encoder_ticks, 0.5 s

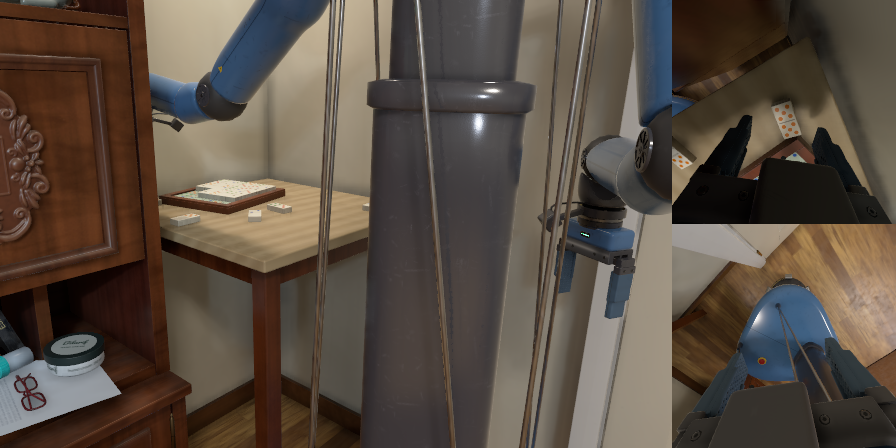R joints -4 -47 135 0 -88 54, 154 -210 754, 0 0 -100, -76 -65 0, 94. L joints 69 42 57 0 -99 52, 289 766 845, 0 0 -100, 86 51 0, 74. Torso joints 634. Base. Camera -712 -74 1078, 91 31 -26, 33 -94 2
2002,1508,3589,2049,1046,2659,94,2836,2526,2700,2048,917,2636,74,634,0,0,2048

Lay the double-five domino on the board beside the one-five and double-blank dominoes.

2003,1508,3589,2049,1046,2658,94,2826,2528,2637,2048,978,2965,41,634,0,0,2048
